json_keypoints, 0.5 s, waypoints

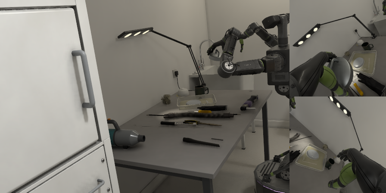R 418 -179 422, 30 7 -95, 92 24 31, 85, tips 15 -3 124, 21 97 125, 4 97 125, -12 97 121, -28 98 106. L 420 179 427, 30 -8 -95, -92 25 -31, 96, tips 15 14 121, 21 -109 122, 4 -109 125, -12 -107 121, -28 -106 100. Base. Camera -428 2189 713, 59 -77 -23, -80 -58 -14
{"right": {"points": [382.2, -187.0, 536.2, 370.0, -191.3, 405.9, 466.5, -166.1, 438.2], "thumb": [14.8, -2.8, 124.0], "index": [21.1, 97.2, 125.3], "middle": [4.0, 96.7, 125.3], "ring": [-12.2, 97.2, 121.3], "little": [-27.8, 98.0, 105.5]}, "left": {"points": [383.8, 188.3, 541.4, 367.1, 193.4, 409.3, 473.3, 164.3, 445.6], "thumb": [15.2, 14.0, 121.4], "index": [21.0, -108.9, 121.5], "middle": [4.0, -109.1, 124.5], "ring": [-12.3, -106.6, 121.3], "little": [-28.4, -106.3, 100.2]}, "base": [0.0, 0.0, 0.000]}

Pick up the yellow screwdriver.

{"right": {"points": [382.2, -186.5, 536.3, 370.0, -190.9, 406.0, 466.5, -165.8, 438.3], "thumb": [14.9, -2.2, 124.0], "index": [21.2, 97.0, 125.3], "middle": [4.0, 96.3, 125.3], "ring": [-12.2, 96.9, 121.3], "little": [-27.8, 98.1, 105.5]}, "left": {"points": [383.8, 189.0, 541.7, 368.5, 193.6, 410.1, 471.8, 165.2, 445.5], "thumb": [13.0, 3.8, 123.5], "index": [20.9, -103.1, 123.4], "middle": [4.3, -99.3, 126.1], "ring": [-11.0, -100.1, 123.2], "little": [-28.3, -105.9, 100.7]}, "base": [-26.2, 122.1, -0.092]}
